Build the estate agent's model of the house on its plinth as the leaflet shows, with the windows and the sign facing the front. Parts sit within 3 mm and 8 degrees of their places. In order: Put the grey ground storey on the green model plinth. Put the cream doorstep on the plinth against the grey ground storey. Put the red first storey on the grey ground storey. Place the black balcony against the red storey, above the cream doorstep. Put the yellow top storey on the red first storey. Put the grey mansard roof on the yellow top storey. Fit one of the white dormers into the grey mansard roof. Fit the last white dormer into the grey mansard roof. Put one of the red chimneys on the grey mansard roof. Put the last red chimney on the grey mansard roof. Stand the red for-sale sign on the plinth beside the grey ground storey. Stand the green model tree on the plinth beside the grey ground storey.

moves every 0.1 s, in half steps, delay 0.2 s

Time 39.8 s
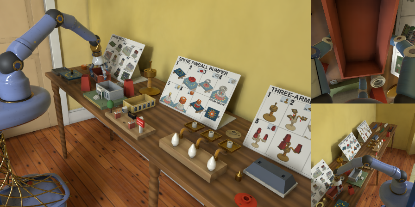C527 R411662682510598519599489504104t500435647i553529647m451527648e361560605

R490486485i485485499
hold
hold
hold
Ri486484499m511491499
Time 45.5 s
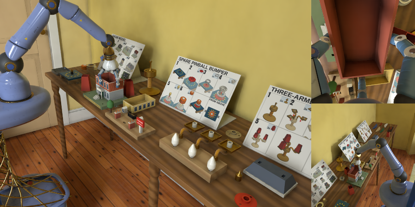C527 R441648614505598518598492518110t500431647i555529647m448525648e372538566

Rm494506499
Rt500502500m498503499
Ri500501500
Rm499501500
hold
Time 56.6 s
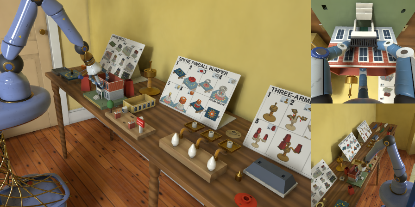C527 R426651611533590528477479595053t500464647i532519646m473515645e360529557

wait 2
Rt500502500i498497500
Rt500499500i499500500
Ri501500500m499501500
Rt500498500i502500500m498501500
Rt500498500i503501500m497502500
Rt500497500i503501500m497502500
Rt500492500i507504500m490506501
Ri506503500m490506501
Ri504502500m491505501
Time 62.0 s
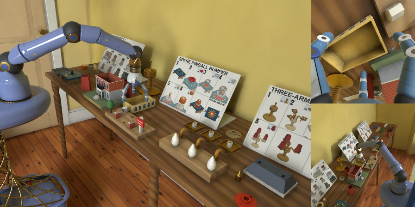C527 R477659586500600500406500534127t500428647i562536647m439536647e401566549

R473540499t500509500i493496500m506496500
R473534499t500512500i490494500m509494500
Ri490494500m509495500
Rt500502500i496498500m507496500
Rt500493500i500501500m498501500
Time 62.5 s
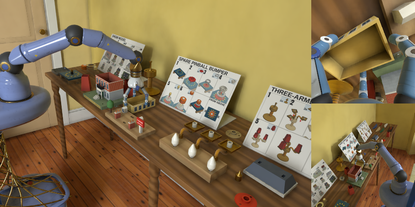C527 R478665586501600499406501533110t500437647i554531647m445532647e403569550

Rt500500501i493496500m507495500
R469518497t500509501i484491500m515490500
Rt500517500i478487498m522487499
hold
Ri484491498m519488499
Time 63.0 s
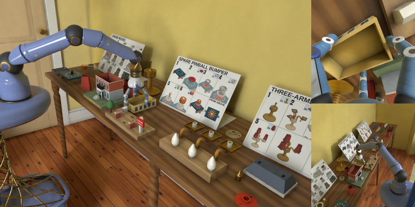C527 R478665586501600500406501534104t500436647i549528647m449530647e403569550

Ri485491499m519487499
hold
Rm518486499
hold
R469510497
R469500497t500514501i485492499m517486499
R469488497
R470482498
R470476498i487493499m517487499
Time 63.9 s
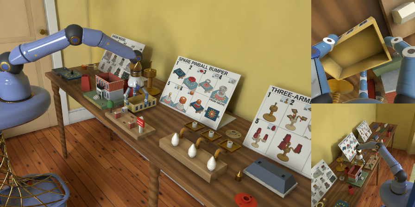C527 R478664586501600500406501533101t500437647i547527647m449530647e403569550

R469478497
R468494495
Rt500513501m516487500
hold
Ri488493499
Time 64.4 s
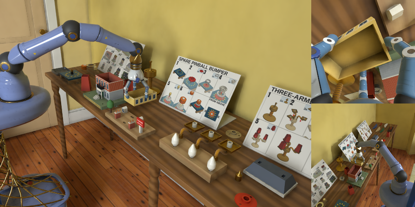C527 R478654586501600500406501534102t500436647i546527647m449530647e400564549

R471514496t499514500i487492499m517486499
R472496497t499515501i486492499m518486499
R472474497m518485499
R467456498498500507500
R465446498498504510500
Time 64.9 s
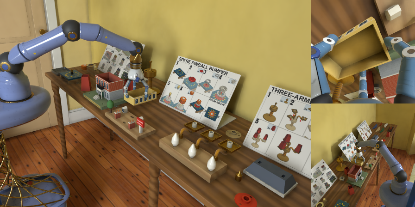C527 R478652586501600499406501534102t500436647i546527647m448529647e400564549

R460452502498516510500
R454464507498528510500
R445474514496534508500
R438480519496534508500
R435486525498534507500
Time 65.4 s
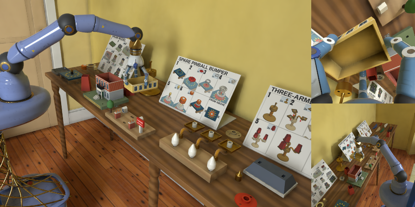C527 R477634588502600500412502547101t500436647i546527647m448529647e396557550

R433492526498534507500t499515501i487491499m518485499
R433494529498536507500
R433496532498536507500t499516501i488491499
R436498532499536506500
R437500533499536506500
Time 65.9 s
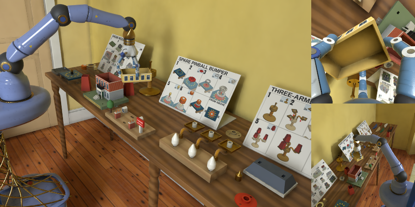C527 R468624596502600499433502574102t500435647i546526647m448529647e388548554

R438500532498536504500t499516501i488492499
R440500534498536504500t499516500
R441500532500536503500t499516500i489492499
R443502534500536503500t499516501
R444500535500536503500t499516501
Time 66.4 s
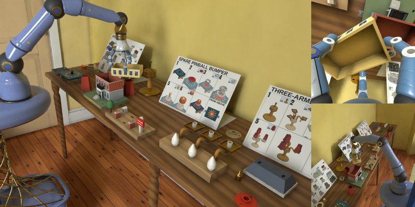C527 R455620606502600499463501593101t500435647i546526647m448529647e379541559

R445500534500536500500t499515501i490493499
R447502533500538500500t499516501m517486499
R448502534501536502500t499516501
R454506532501534502500t499516501
R459508528500530500500t499516501m517485499
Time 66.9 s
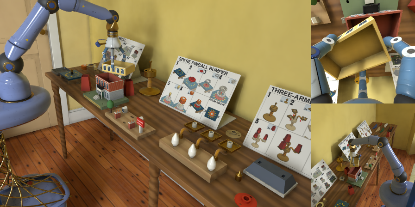C527 R442620617501600499498501600102t500435647i546526647m448528647e372537563

R463510525500526500500t499516501
R468512521500524500500t499517501m518485499
R479518512500520500500t499517500i491493499
R487522506500516500500t498517500
R491524502t498517500
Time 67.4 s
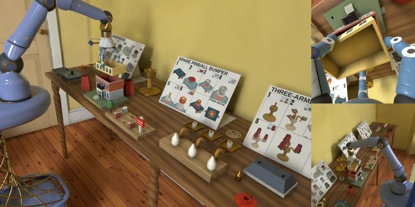C527 R432623625501600499525501597102t500435647i546526647m448529647e367535567

R494522499t498515501
R496512495t498515501
Rt498515501i491494500
R497498497t499517501m517484499
Rt499517501
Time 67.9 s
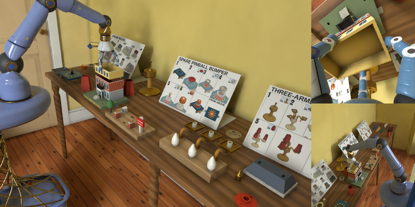C527 R431628626500600499532501595102t500435647i547526647m449529647e368536569

R497500497t499518500i490494499m518483498
R497506497502502499500t498517500
R496512495503502500500t498517500
R495512497503502500500t498516500m517483498
R495508497t498515501m516483499
R496504498502500499500t498515501m515484499
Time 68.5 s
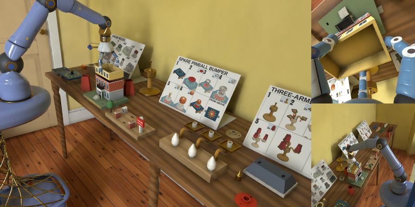C527 R431630626500600500533500594101t500436647i547526647m449529647e368536569

R497504497t499514501i491494500
R497506497t499516501i492495500m516484499
R497508497t499516501
R497508497t499517501
R497508497t499517501m516483498
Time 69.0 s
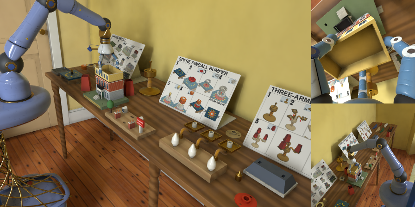C527 R431632626501600501534499594102t500435647i547526647m448528647e368537569

Rt499517501i491494500m517483498
Rt499517501
Rt499517501
Rt499516501
R497504497t499511501i493496499m513488499
Rt500504501i498499500m504496500
R497502497t500499500i501500500m499500500
Rt500499500i501501500m499500500
Rt500499500i502501500m498501500
